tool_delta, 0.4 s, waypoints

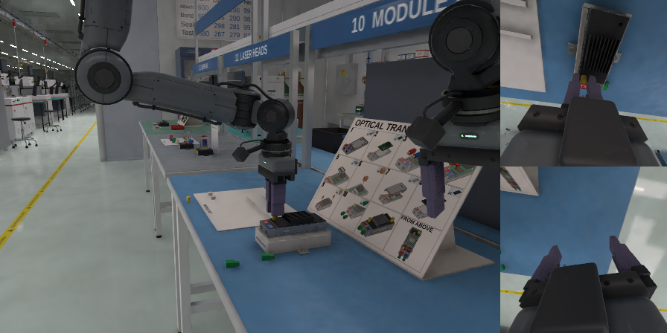R 275 146 413, 23 97 13, 62 -4 -78, 94. L 57 263 782, 1 100 0, 32 0 -95, 17. Base. Camera 341, 0 21 98, 100 0 0

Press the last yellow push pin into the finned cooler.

R500500500 L472427477500500500511 B500500500
